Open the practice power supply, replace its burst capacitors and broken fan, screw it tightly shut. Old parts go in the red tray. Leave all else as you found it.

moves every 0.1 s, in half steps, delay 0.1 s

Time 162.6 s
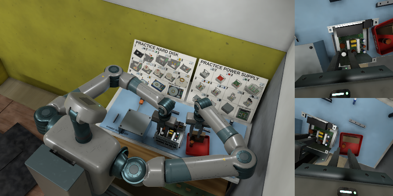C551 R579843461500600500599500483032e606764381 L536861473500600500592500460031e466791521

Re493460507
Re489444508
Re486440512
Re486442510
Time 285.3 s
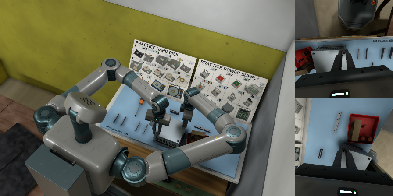C551 R569850484500600500500500400015e601763408 L528850469500600499400500508015e463781524

R496498499500342500500 L496498499502342500500e502496500
R496498497500342500500 L496498499500342500500
R496498497500342500500e502512500 L498498500500342502500
R498498500500342500500 L498498498500342502500
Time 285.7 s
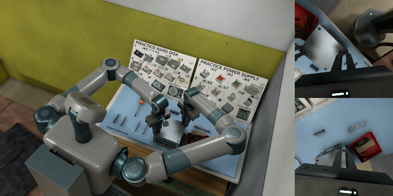C551 R569850483500600500575500434015e602765407 L527850469500600500428500431015e463781524

R498498500500342500500e499506506 L498498498500342502500
R498498502500344500500 L496498497500344500500
R496498499500344500500 L496498499500344500500
R496498499500342500500e499508506 L496498499500344500500e500500500
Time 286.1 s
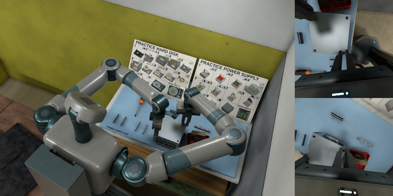C551 R569850484500600500599500513015e602766407 L528850469500600500504500400015e463781524

R498498500500342500500 L498498500500342500500
R498498500500342500500 L498498500500342500500
R498498500500342500500e502510500 L498498500500342500500
R498498500500342500500 L498498500500342500500
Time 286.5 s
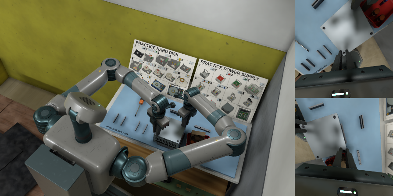C551 R569850483500600499556501583015e602767407 L528850469500600500577500437015e463781524

R498498500502342500500e500506502 L498498500500342502500
R498498500500348500500 L496498499500348502500e505500497
R496498499500370500500 L496498497500368500500
R496498499500402500500 L498498500500402500500
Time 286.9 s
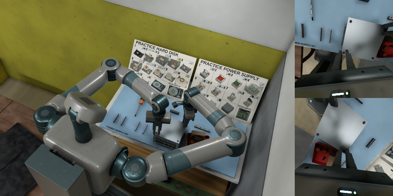C551 R569850484500600499478500598015e602768407 L528850469500600500599500513015e463781524

R496498499500460500500 L498498500500460500500
R498498498500520500485 L498498500500520500485
R498498498500580500500e500498500 L496498497500580500500
R498498500500620500500 L496500497500620498500
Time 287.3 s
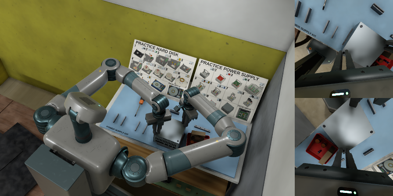C551 R569850484500600499473500596015e602768407 L528850469499600499598501519008e463781524

R498498500500642498500 L498500500500644498500
R498498500500652498500e497492506 L498500500500652498500
R496498499500656498500 L498500500500656500500
R496498497500658500500 L498500500500656500500e502496500
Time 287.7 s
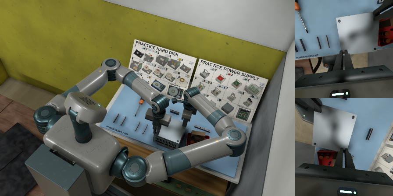C551 R569850484500600500549500587008e602767407 L528850469500600500583500444008e463782524

R496498497500658500500 L498500500500658500500
R496498497500656500500e497492506 L496500499498658500500
R496498497500656500500 L496500499498658498500
R496498497500658500500 L496500499498658498500
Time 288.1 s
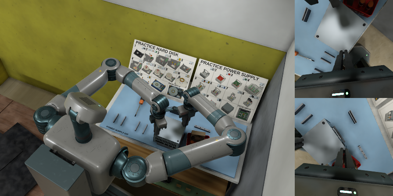C551 R569850484500600500598500522008e602766407 L528850469500600499512500401008e463781524

R496498497500658500500e497494506 L496500499500656498500
R496498497500658500500 L496500499500656498500
R496498497500658500500 L498500500500658500500
R496500497500658500500e497492506 L498500500500658500500e502498498
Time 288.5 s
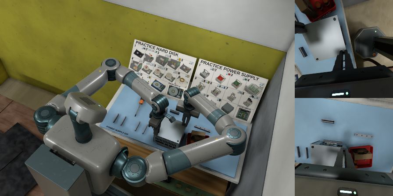C551 R569850484500600500581500441008e602765407 L528850469500600499434499425008e463782524

R496500497500658500500 L498500500500658498500
R494500497500658500500 L498500500500658498500
R494500497500658500500e497492506 L498500500500658498500
R494500499500658500500 L498500500500658498500
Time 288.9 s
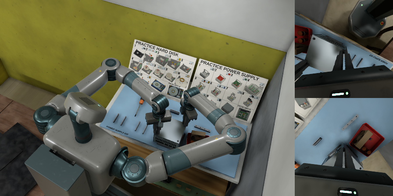C551 R569850484500600500509500400008e601763408 L528850469500600500400500500008e463781524

R494500499500650502500 L498500500500650498500
R494500499500628502500e497492506 L498500500498628500500
R494500499500598500500 L498500500498600500500
R496500499500562500500 L498500500500562500500
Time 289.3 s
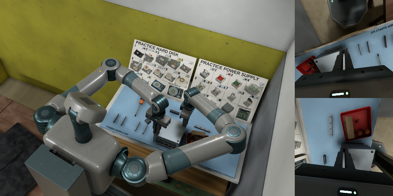C551 R569850484500600500440500420008e601762408 L527850469500600500425500566008e463781524

hold
hold
hold
hold
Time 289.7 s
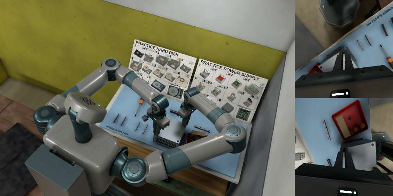C551 R569850483500600500430500429008e601761408 L527850469500600500435500576008e463781524

hold
R496500499500498500510 L498500500500500500510
hold
hold
